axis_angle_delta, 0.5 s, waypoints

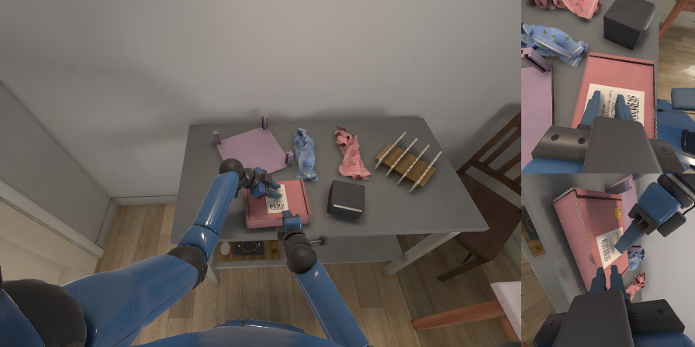R 491 -38 111, 80 17 -57, 56 11 82, 12. L 596 3 93, 19 -64 -74, -98 -20 -8, 29. Base. Camera 104 8 891, 58 6 -81, 11 -99 0

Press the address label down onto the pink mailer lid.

right position: -3.8 -4.7 3.0; gripper: 5.0
left position: -3.8 -0.8 0.0; rotation: 0.46 -0.86 -0.21 0.2
base: 0.0 0.0 0.0
